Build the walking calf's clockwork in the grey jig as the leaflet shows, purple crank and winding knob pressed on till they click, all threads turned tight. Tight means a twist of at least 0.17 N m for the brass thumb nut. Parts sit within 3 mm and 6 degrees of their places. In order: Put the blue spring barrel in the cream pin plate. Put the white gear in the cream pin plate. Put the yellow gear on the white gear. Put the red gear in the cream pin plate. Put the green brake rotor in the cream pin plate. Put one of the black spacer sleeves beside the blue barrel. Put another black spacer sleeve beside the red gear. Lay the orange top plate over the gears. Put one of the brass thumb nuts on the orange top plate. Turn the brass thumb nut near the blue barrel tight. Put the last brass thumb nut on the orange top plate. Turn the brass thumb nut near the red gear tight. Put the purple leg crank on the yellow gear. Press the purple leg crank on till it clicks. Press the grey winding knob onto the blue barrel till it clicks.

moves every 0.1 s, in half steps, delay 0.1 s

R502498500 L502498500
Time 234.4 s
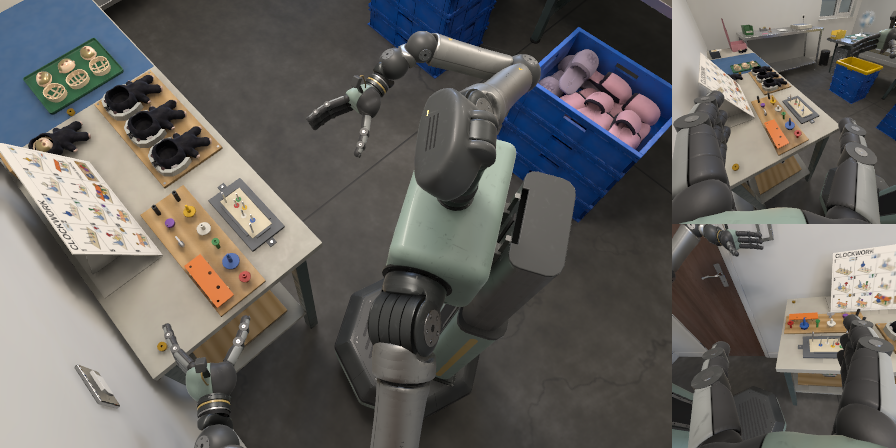C565 R498769435439527426424506565126t500425645i523574647m500574647r477574647e618765482 L435755311477525594597511521126t500576645i523426647m500426647r477426647e522766229

Ri500503499r500503499
Ri500511495r500511495
Ri500517491r500517491
Ri500521487r500521487
Ri500517489r500517489
Ri500511492r500511492
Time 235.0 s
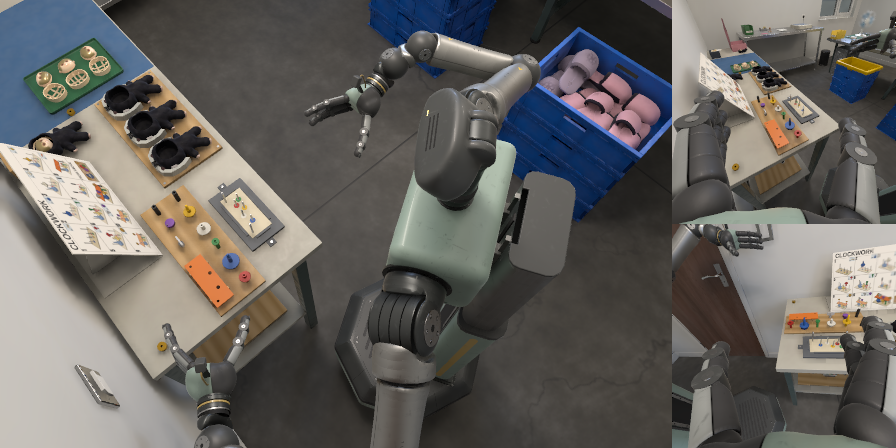C565 R498769435439527426424506565126t500424645i523595635m500574647r477595635e618765482 L435755311477525594597510521126t500576645i523426647m500426647r477426647e522766229

Ri500508494r500508494
hold
hold
Rt500504500m500496500
Rt500507500m500493500
Rt500510500m500490500
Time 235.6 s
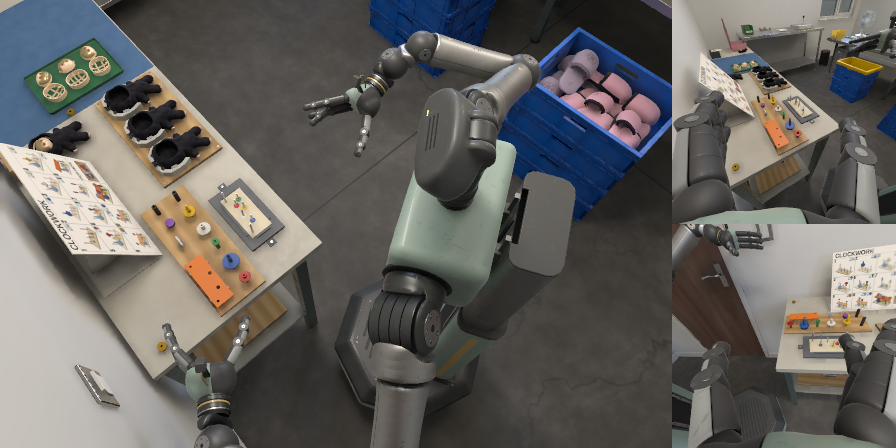C565 R498769435439527426424506565126t500426645i523603629m500571647r477603629e618765482 L435755311477525594597510521126t500576645i523426647m500426647r477426647e522766229

Rt500511500m500490500
Rt500509500m500490500
Rt500508499m500490499
Rt500506499m500489499
Rt500506500m500489500
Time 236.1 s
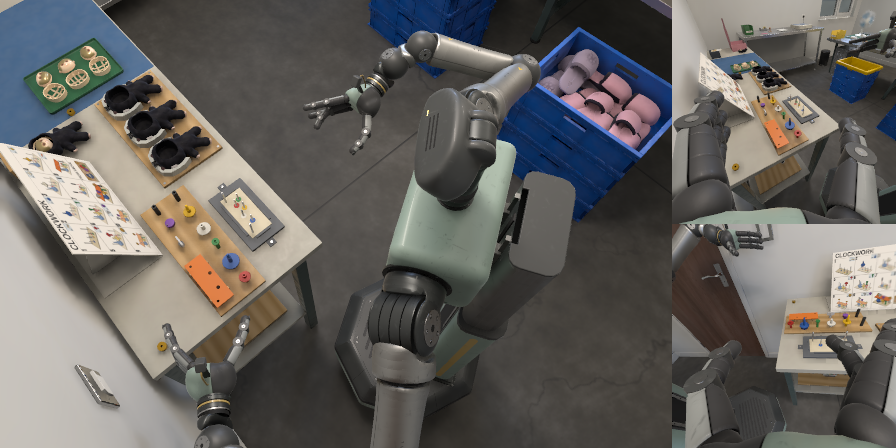C565 R498769435439527426424506565095t500441645i523603629m500553646r477603629e618765482 L435755311477525594597510521126t500576645i523426647m500426647r477426647e522766229

Rt500507500m500489500
R504498500t500508500m500489500
Rt500509500m500488500
Rt500509500m500488500
Rt500509500m500488500
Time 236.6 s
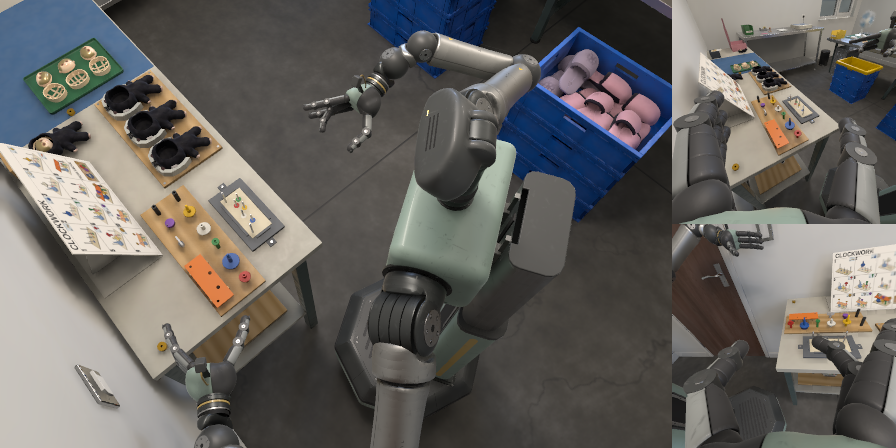C565 R499768435439527426424506565072t500450645i523603629m500539646r477603629e618765481 L435755311477525594597510521126t500576645i523426647m500426647r477426647e522766229

Rt500509500m500488500
Rt500509500m500488500
R504496500t500509500m500490500 L502494500
R504484500t500510500m500495500e502486498 L502484500e500486500
R502468500t500511500m500497500e500468500 L504468500e502468500
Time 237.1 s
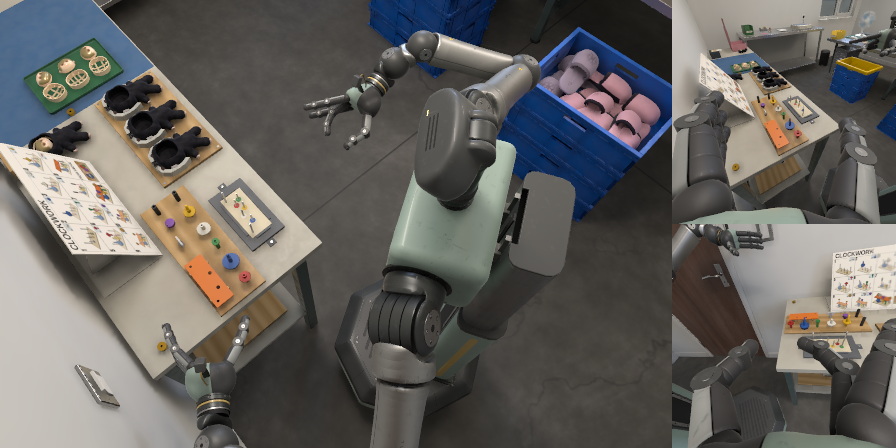C565 R499768435439527426424506565043t500461645i523603629m500522647r477603629e618765481 L435755311477525594597510521126t500576645i523426647m500426647r477426647e522766229

R502456500t500512500e500458500 L504456500e500458500
R502448500t500512499e498458502 L504446500e496456500
R502448500t500507498i500499501m500490497r500499501e498458502 L502446500e496456500
R502454500t500517494i500497503m500472488r500497503e500458500 L502454500e500456500
R504458500t500501500i500499500m500501500r500499500e502458500 L502458500e502458500
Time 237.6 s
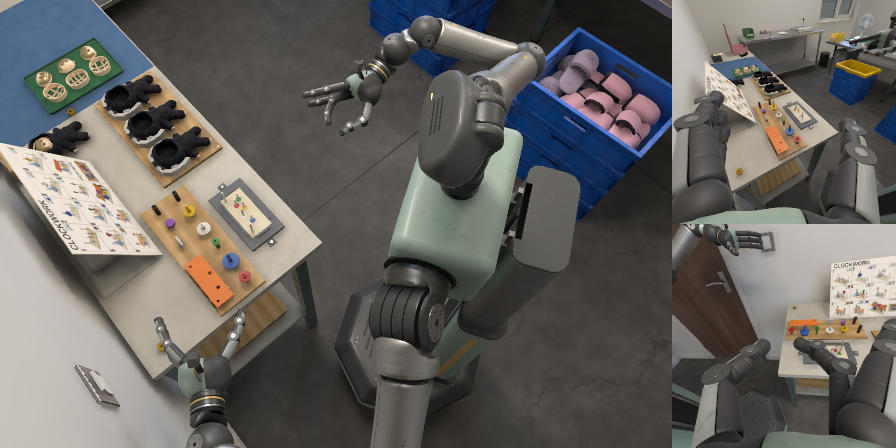C565 R499754435439527426424506565016t500478644i523602630m500511643r477602630e618753482 L435741311477526594597510521126t500576645i523426647m500426647r477426647e521753229

R502458500t500499501i500500499m500507503r500500499e502460500 L502458500e500460500
R502462500t500497503i500502498m500516506r500502498e500462500 L504462500e500462500
R502460500e500460500 L502460500e500462500
R502460500e500460500 L502460500e500462500
R504462500e500462498 L502464500e502462500
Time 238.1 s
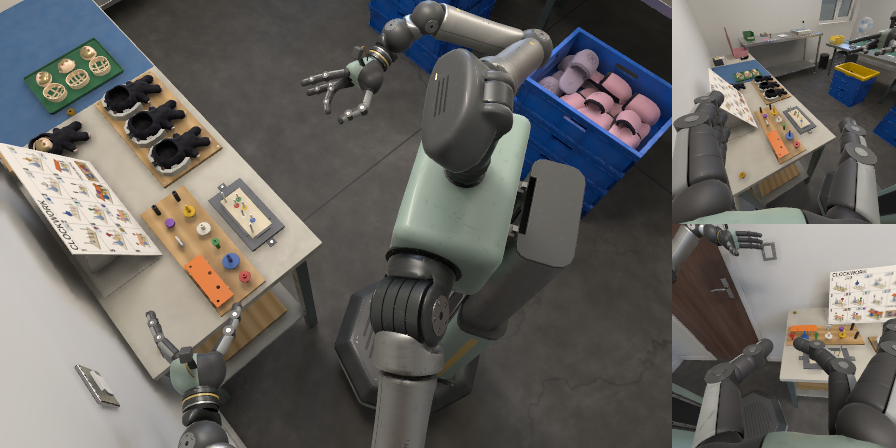C565 R499744435439527426424506565023t500478645i523603629m500519646r477603629e618744482 L435731311477525594597510521126t500576645i523426647m500426647r477426647e521744229

R504472500e504460496 L504472500e506464502
R502484500e504472498 L504484500e504476502
R502496500
hold
hold
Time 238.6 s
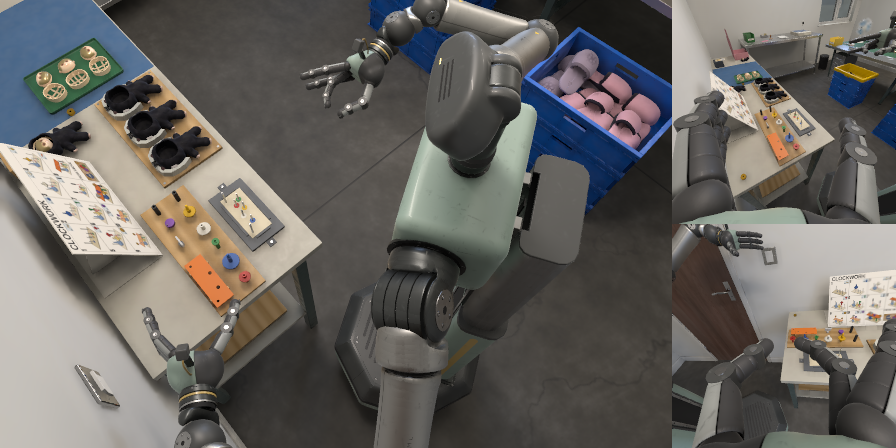C565 R499740435439527426424506565024t500479645i523603629m500520647r477603629e618736481 L436727311477525594597510521126t500576645i523426647m500426647r477426647e522737229

hold
hold
B500498502
B500494508
B499488514
B499483521
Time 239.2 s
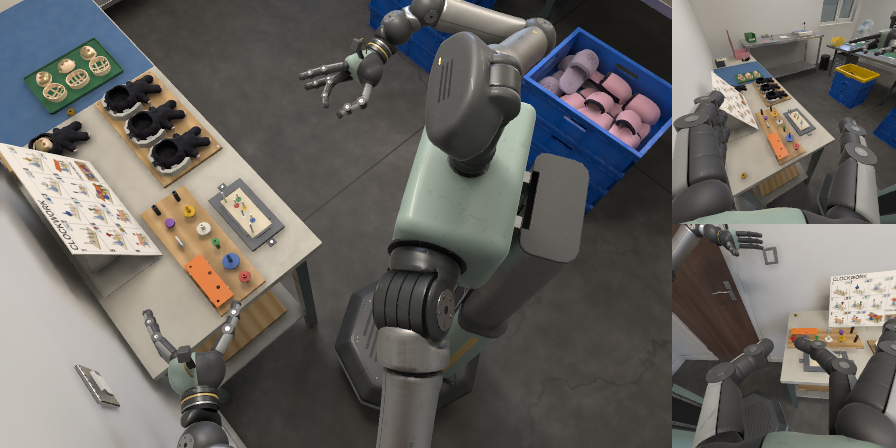C565 R498740435440528425423506563024t500479645i523603629m500520647r477603629e616736485 L437727310475525593597510523126t500576645i523426647m500426647r477426647e526737230

B498478527
B498473533
B498467539
B499463545
B499459551
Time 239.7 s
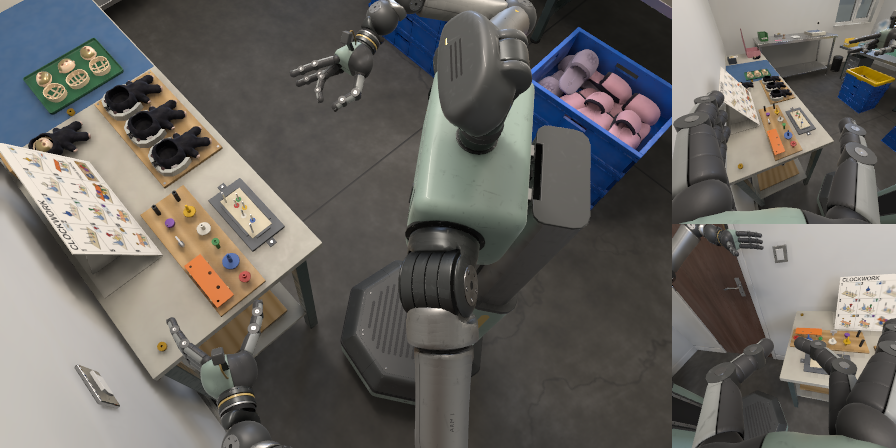C565 R494740440449527418416506554024t500479645i523603629m500520647r477603629e608736500 L449727309464525590593510534126t500576645i523426647m500426647r477426647e542737238

B499456555
B499451560
B499447565
B498444569
B499441573
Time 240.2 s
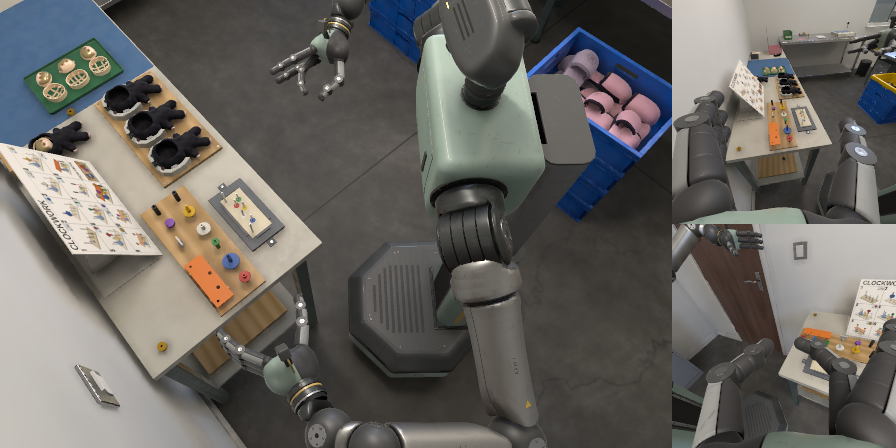C565 R484740448471528408405506531024t500479645i523603629m500520647r477603629e577736536 L473727309443525578582510557126t500576645i523426647m500426647r477426647e584737266

B499439575
B499436579
B499435581
B500433582
B500432583
